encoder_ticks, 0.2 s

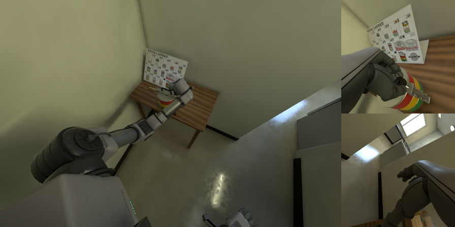R joints -29 12 132 159 54 -170, 362 -267 156, 25 -40 -88, 96 2 27, 96, tips 15 -12 123, 26 105 124, 5 106 125, -16 106 122, -40 102 103. L joints 24 16 82 -21 -89 63, 549 491 225, 2 5 -100, -34 -94 -5, 17, tips 15 -30 124, 22 -62 125, 5 -63 125, -12 -43 56, -28 -40 51. Torso joints 587. Base. Head 55 60. Camera 198 55 883, 28 41 -87, 82 -57 0
1723,2190,3548,3862,2657,113,96,15,-12,123,26,105,124,5,106,125,-16,106,122,-40,102,103,2323,2232,2979,1809,1039,2761,17,15,-30,124,22,-62,125,5,-63,125,-12,-43,56,-28,-40,51,587,0,0,2048,2678,2732

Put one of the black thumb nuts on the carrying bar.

1723,2190,3548,3862,2657,113,96,15,-12,123,26,105,124,5,106,125,-16,106,122,-40,102,103,2322,2229,2970,1807,1048,2765,2,16,-41,121,22,-57,124,5,-56,123,-12,-43,56,-27,-40,51,587,0,0,2048,2678,2732
